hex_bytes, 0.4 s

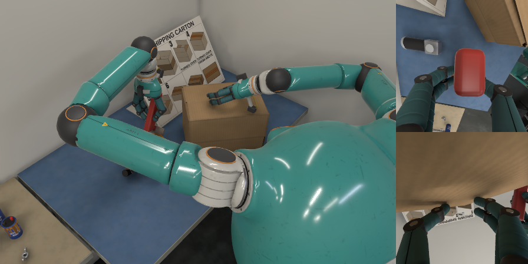R 63 754 977, -73 55 42, -58 -16 -80, 44, tips 0 -31 146, 12 30 147, -12 30 147. L -151 755 872, -1 100 0, 87 1 -49, 17, tips 0 19 145, 12 -15 146, -12 -15 147. Base. Camera 1786, 0 69 73, 100 0 0

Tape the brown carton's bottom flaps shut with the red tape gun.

800800800800800800A8A8007F380380080080080080080081A809569803821802FCF8008008008007F980D800800800800800800
